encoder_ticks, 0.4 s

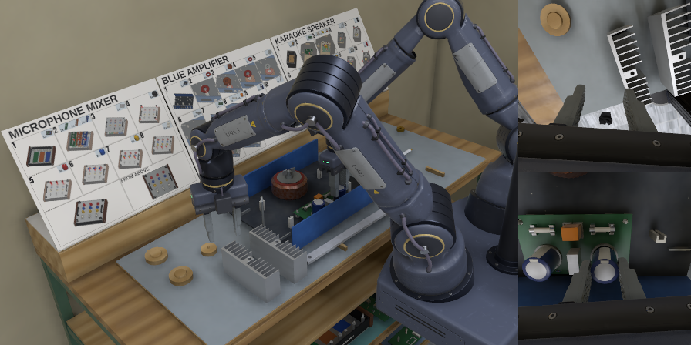R joints -36 49 -12 100 -13 43 34, 433 -7 921, 0 -1 -100, 7 -100 1, 31. L joints 38 18 20 101 -29 59 -30, 411 392 1012, 0 0 -100, -44 -90 0, 46. Torso joints 563. Base. Camera -377 949 1730, 65 -55 -51, -67 -74 -6
1637,2602,1913,3180,1895,2534,2435,31,2475,2249,2275,3192,1716,2724,1703,46,563,0,0,2048

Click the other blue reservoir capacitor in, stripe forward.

1641,2616,1913,3178,1895,2522,2436,1,2475,2250,2275,3191,1716,2725,1703,46,563,0,0,2048
